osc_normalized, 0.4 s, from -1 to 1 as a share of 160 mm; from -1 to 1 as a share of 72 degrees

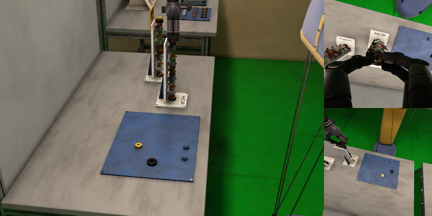R 639 -495 329, 0 0 -100, -3 100 0, 21, tips 0 -24 158, 15 19 160, -15 20 159. Base. Camera 667 1321 1022, 1 -86 -51, -100 -1 0

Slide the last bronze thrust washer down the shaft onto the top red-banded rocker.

[-0.001, 0.003, -0.063, 0.000, 0.000, 0.000, 0.92, 0.000, -0.005, 0.008, 0.000, -0.006, -0.003, 0.000, 0.000, 0.000, 0.000, 0.000, 0.000]
